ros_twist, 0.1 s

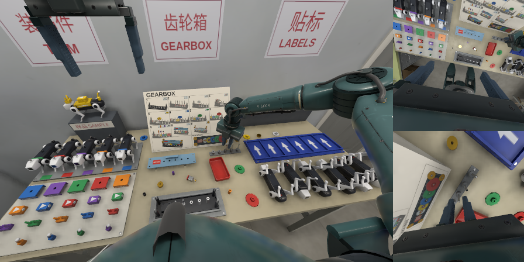R 518 -217 65, 0 -1 -100, -71 -70 1, 20. L 400 119 462, 0 0 -100, 0 -100 0, 110. Base. Head -8 42. Camera 112 -12 538, 74 -10 -67, -14 -99 0

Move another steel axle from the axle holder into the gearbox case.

right_twist: {linear: {x: 0.002, y: -0.001, z: -0.014}, angular: {x: 0.00, y: 0.00, z: 0.00}}
right_gripper: {position: 0.020}
left_twist: {linear: {x: 0.000, y: 0.000, z: 0.000}, angular: {x: 0.00, y: 0.00, z: 0.00}}
left_gripper: {position: 0.110}
cmd_vel: {linear: {x: 0.000, y: 0.000}, angular: {z: 0.00}}
head: {pan: 0.00, tilt: 0.00}
